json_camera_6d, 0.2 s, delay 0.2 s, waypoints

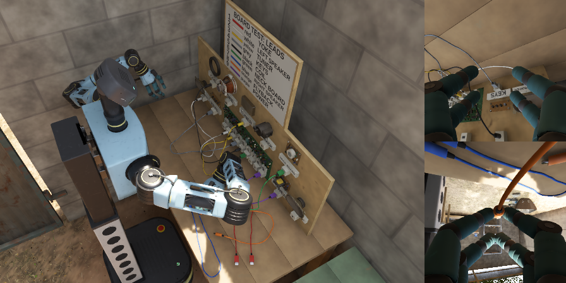R -44 268 1378, -52 85 6, 76 49 -43, 8, tips 18 -8 131, 19 16 132, -19 7 130, -19 -7 130. L -259 -249 1718, 47 60 65, 3 -75 66, 40, tips 18 28 131, 19 -28 131, -19 -28 131, -19 28 131. Base. Camera 1318, 0 -66 -75
{"right": {"position": [-0.044, 0.268, 1.378], "rotation": [0.392, 0.177, 0.903, 0.760, 0.490, -0.427], "gripper": 0.008, "thumb": [0.018, -0.008, 0.131], "index": [0.019, 0.016, 0.132], "middle": [-0.019, 0.007, 0.130], "ring": [-0.019, -0.007, 0.130]}, "left": {"position": [-0.259, -0.249, 1.718], "rotation": [-0.880, 0.294, 0.374, 0.032, -0.748, 0.663], "gripper": 0.040, "thumb": [0.018, 0.028, 0.131], "index": [0.019, -0.028, 0.131], "middle": [-0.019, -0.028, 0.131], "ring": [-0.019, 0.028, 0.131]}, "base": [0.000, 0.000, 0.000]}

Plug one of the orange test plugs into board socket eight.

{"right": {"position": [-0.034, 0.259, 1.387], "rotation": [0.201, 0.093, 0.975, 0.940, 0.262, -0.218], "gripper": 0.000, "thumb": [0.018, -0.005, 0.130], "index": [0.019, 0.009, 0.129], "middle": [-0.019, 0.004, 0.129], "ring": [-0.019, -0.004, 0.129]}, "left": {"position": [-0.259, -0.249, 1.718], "rotation": [-0.880, 0.296, 0.372, 0.027, -0.750, 0.661], "gripper": 0.040, "thumb": [0.018, 0.028, 0.131], "index": [0.019, -0.028, 0.131], "middle": [-0.019, -0.028, 0.131], "ring": [-0.019, 0.028, 0.131]}, "base": [0.000, 0.000, 0.000]}
